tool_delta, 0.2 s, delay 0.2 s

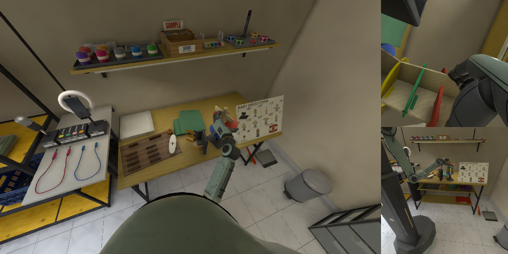R 233 588 575, 59 24 77, -75 -17 63, 115, tips 19 -21 143, 27 128 148, 5 126 149, -16 126 145. Base. Head -11 48. Camera 1663, 0 74 67, 100 0 0

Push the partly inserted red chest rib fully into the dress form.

R501504500497500501499t500515505i500494501m500492501r500494501 B500500500
